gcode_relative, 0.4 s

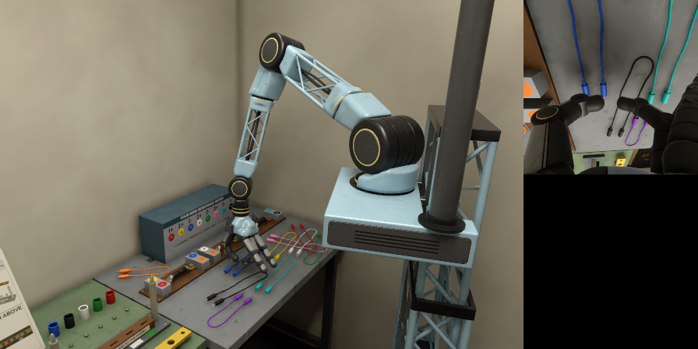R 513 -203 53, -4 16 -99, -95 30 8, 19, tips 0 -22 158, 30 123 158, 0 20 160, -30 123 158. Base. Camera 78 1042 832, 26 -91 -32, -96 -28 1

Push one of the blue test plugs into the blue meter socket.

G91 G1 X0.3 Y-0.4 Z-1.8 A0.2 B-0.1 C0.1 S19.3
